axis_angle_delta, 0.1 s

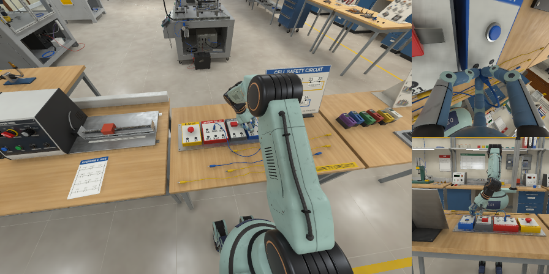R 521 -144 76, -25 -52 -82, -36 -73 58, 7, tips 0 -11 144, 11 4 144, -12 4 144. Base. Camera 45 200 715, 58 -8 -81, -14 -99 0

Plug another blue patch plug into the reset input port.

position: -0.2 -0.1 -0.2; gripper: 0.0; thumb: 0.0 0.1 0.0; index: -1.1 -0.1 -0.6; middle: 1.3 -0.1 -0.7
base: 0.0 0.0 0.0
